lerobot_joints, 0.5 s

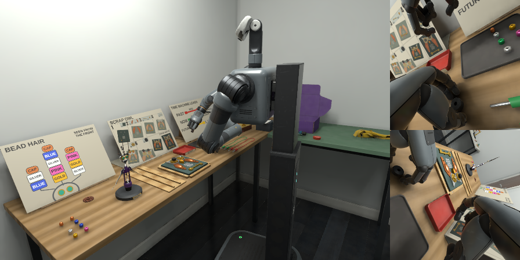R joints 65 85 -88 121 103 -22 -70, 520 -204 918, 44 1 -90, -8 100 -3, 29, tips 17 15 108, 27 77 109, 6 44 74, -13 40 67. L joints 29 0 -87 91 -9 -100 105, 351 -156 817, 2 0 -100, -98 -21 -1, 37, tips 17 -20 123, 26 -74 125, 6 -73 125, -13 -40 66. Torso joints 711. Base. Camera -272 1169 1378, 47 -84 -28, -88 -48 -4
{"right_j1.pos": 64.6, "right_j2.pos": 85.1, "right_j3.pos": -88.5, "right_j4.pos": 121.2, "right_j5.pos": 103.4, "right_j6.pos": -21.8, "right_j7.pos": -69.9, "right_grip.pos": 30, "right_thumb_x.pos": 17.0, "right_thumb_y.pos": 15.4, "right_thumb_z.pos": 108.0, "right_index_x.pos": 26.7, "right_index_y.pos": 77.1, "right_index_z.pos": 109.2, "right_middle_x.pos": 5.6, "right_middle_y.pos": 43.9, "right_middle_z.pos": 74.4, "right_ring_x.pos": -13.1, "right_ring_y.pos": 40.2, "right_ring_z.pos": 66.6, "left_j1.pos": 29.2, "left_j2.pos": 0.5, "left_j3.pos": -86.8, "left_j4.pos": 90.8, "left_j5.pos": -8.7, "left_j6.pos": -100.3, "left_j7.pos": 104.6, "left_grip.pos": 39, "left_thumb_x.pos": 16.8, "left_thumb_y.pos": -20.0, "left_thumb_z.pos": 123.4, "left_index_x.pos": 26.0, "left_index_y.pos": -73.6, "left_index_z.pos": 124.6, "left_middle_x.pos": 5.6, "left_middle_y.pos": -73.5, "left_middle_z.pos": 125.0, "left_ring_x.pos": -13.1, "left_ring_y.pos": -40.0, "left_ring_z.pos": 66.4, "t1.pos": 711.0, "forward.pos": 0.0, "left.pos": 0.0, "turn_left.pos": 0.0}

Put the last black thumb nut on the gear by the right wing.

{"right_j1.pos": 64.5, "right_j2.pos": 85.1, "right_j3.pos": -88.5, "right_j4.pos": 121.2, "right_j5.pos": 103.5, "right_j6.pos": -21.8, "right_j7.pos": -70.0, "right_grip.pos": 30, "right_thumb_x.pos": 17.0, "right_thumb_y.pos": 15.2, "right_thumb_z.pos": 108.0, "right_index_x.pos": 26.4, "right_index_y.pos": 77.2, "right_index_z.pos": 109.2, "right_middle_x.pos": 5.6, "right_middle_y.pos": 43.2, "right_middle_z.pos": 73.7, "right_ring_x.pos": -13.2, "right_ring_y.pos": 40.5, "right_ring_z.pos": 66.4, "left_j1.pos": 29.2, "left_j2.pos": 0.5, "left_j3.pos": -86.8, "left_j4.pos": 90.9, "left_j5.pos": -8.7, "left_j6.pos": -100.4, "left_j7.pos": 104.5, "left_grip.pos": 6, "left_thumb_x.pos": 16.9, "left_thumb_y.pos": -30.4, "left_thumb_z.pos": 123.4, "left_index_x.pos": 25.2, "left_index_y.pos": -64.9, "left_index_z.pos": 124.5, "left_middle_x.pos": 5.6, "left_middle_y.pos": -64.2, "left_middle_z.pos": 123.9, "left_ring_x.pos": -13.1, "left_ring_y.pos": -40.0, "left_ring_z.pos": 66.5, "t1.pos": 711.0, "forward.pos": 0.0, "left.pos": 0.0, "turn_left.pos": 0.0}
